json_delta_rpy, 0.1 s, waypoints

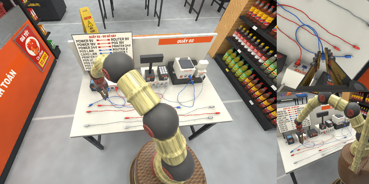R 659 219 888, 0 0 -100, -24 97 0, 14. Base. Camera 47 169 1733, 54 -21 -82, -36 -93 0

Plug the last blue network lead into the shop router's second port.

{"arm": {"position": {"x": 32.9, "y": -40.4, "z": -9.4}, "rotation": {"roll": 0.2, "pitch": -0.4, "yaw": -24.4}, "grip": 0.00}, "base": {"forward": 0.7, "left": 0.4, "turn_left": 0.0}}
